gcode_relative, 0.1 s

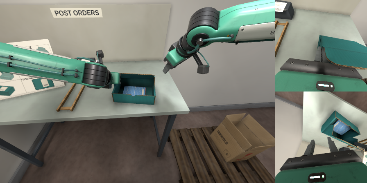R 576 -134 225, 52 13 -84, -55 80 -22, 45. L 605 134 137, 78 -6 -63, -8 -100 1, 2. Base. Head 1 41. Camera 138 1 465, 75 2 -66, 2 -100 0

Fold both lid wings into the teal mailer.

T1 G91 G1 X4.6 Y2.5 Z4.8 A-2.7 B2.9 C5.8 S48.4
T2 G91 G1 X0.0 Y0.0 Z0.0 A0.0 B0.0 C0.0 S0.0
